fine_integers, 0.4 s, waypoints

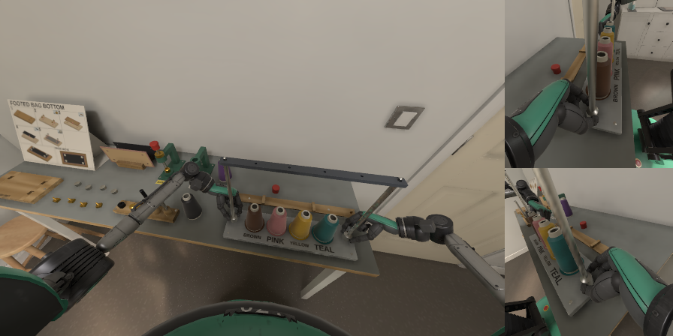R 352 -300 35, -33 66 -67, 89 46 1, 9, tips 14 30 124, 16 64 125, 7 45 63, -10 41 56, -22 42 51. L 396 97 40, -50 -24 -83, -43 90 0, 10, tips 17 -29 124, 16 -64 125, 6 -45 63, -10 -42 56, -22 -42 51. Base. Head 4 44. Camera 89 6 595, 71 5 -71, 7 -100 0
35232,-30016,3549,-12282,-20380,-5570,926,1410,3039,12391,1629,6422,12524,676,4506,6281,-1030,4147,5643,-2178,4151,5117,39562,9715,3972,5609,-25012,1763,1020,1691,-2933,12434,1613,-6411,12498,634,-4496,6255,-1022,-4158,5629,-2182,-4180,5116,0,0,0,693,7676

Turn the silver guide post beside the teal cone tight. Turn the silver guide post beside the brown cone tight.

35214,-30113,3532,-14992,-18989,-6768,0,1912,6393,10863,2140,3286,11044,676,4508,6270,-1035,4245,5593,-2123,4109,5141,39522,9644,4035,2436,-25461,689,0,1830,-6293,10980,2128,-3297,11087,634,-4505,6241,-1032,-4266,5577,-2148,-4193,5077,-1,7,-2,693,7672
